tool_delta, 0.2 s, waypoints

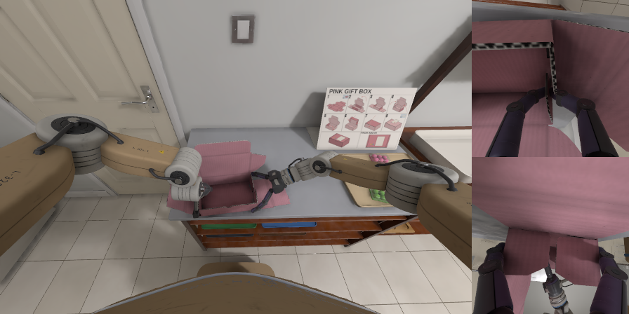R 55 578 318, -84 54 -8, 14 9 -99, 126, tips 0 -77 144, 0 79 142. L -140 570 315, -6 89 45, -99 0 -14, 0, tips 0 4 144, 0 -9 147. Base. Head 0 49. Camera 606, 0 75 66, 100 0 0

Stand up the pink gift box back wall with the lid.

R500500502500500500495t500507503i500489504 L501500502500501500501t500487493i500526486
